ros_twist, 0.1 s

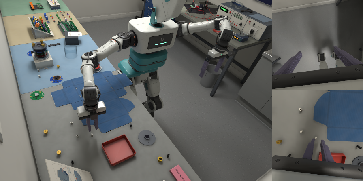R 465 -623 74, 0 1 -100, 9 100 1, 25. L 490 155 235, 0 0 -100, 0 -100 0, 128. Base. Camera 1069 -827 948, -59 44 -68, 50 86 11

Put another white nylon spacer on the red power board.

right_twist: {linear: {x: -0.001, y: -0.012, z: -0.062}, angular: {x: 0.00, y: 0.00, z: 0.00}}
right_gripper: {position: 0.025}
left_twist: {linear: {x: 0.000, y: 0.000, z: 0.000}, angular: {x: 0.00, y: 0.00, z: 0.00}}
left_gripper: {position: 0.128}
cmd_vel: {linear: {x: 0.000, y: 0.000}, angular: {z: 0.00}}
